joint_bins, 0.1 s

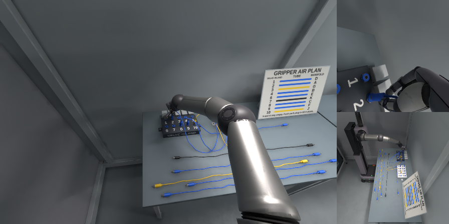R joints 99 15 43 58 95 27 -154, 684 -93 92, 7 -18 -98, 93 38 0, 1, tips 13 29 105, 13 49 106, 5 37 62, -8 34 55. Torso joints 823. Base. Camera 132 -10 677, 69 -7 -72, -11 -99 0

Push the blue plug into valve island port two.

128 128 128 128 128 128 128 2 128 128 128 128 128 128 128 128 128 128 128 128 128 128 128 128
